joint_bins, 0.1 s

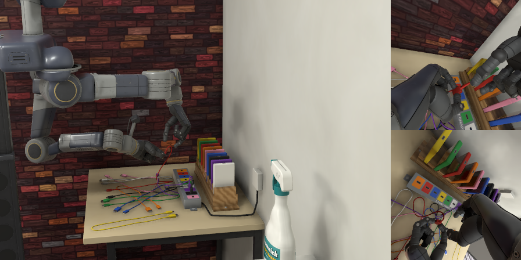R joints -9 87 -95 50 79 -98 75, 497 39 188, -54 -9 -83, 79 -38 -48, 17, tips 15 24 124, 15 69 125, 7 43 74, -10 40 66, -21 39 59. L joints 53 -9 -93 97 -67 -70 148, 478 56 128, 84 -27 -47, -24 -96 13, 5, tips 18 -33 106, 18 -59 108, 7 -45 63, -10 -43 56, -22 -42 51. Torso joints 644. Base. Camera -71 -1752 739, 34 91 -26, 94 -35 -1

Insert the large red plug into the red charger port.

129 125 126 134 125 130 138 31 128 130 128 128 126 128 128 128 128 128 128 128 128 128 128 128 128 128 128 128 128 128 0 128 128 128 128 128 128 128 128 128 128 128 128 128 128 128 128 128 128 128
